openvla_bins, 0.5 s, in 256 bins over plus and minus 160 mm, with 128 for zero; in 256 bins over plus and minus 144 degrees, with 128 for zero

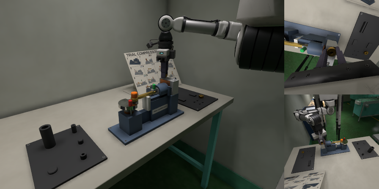R 107 -97 746, 2 92 38, 41 -36 84, 27. Base. Camera 382, -2 -93 -38

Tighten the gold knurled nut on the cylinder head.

128 128 128 129 157 140 28 128 128 128
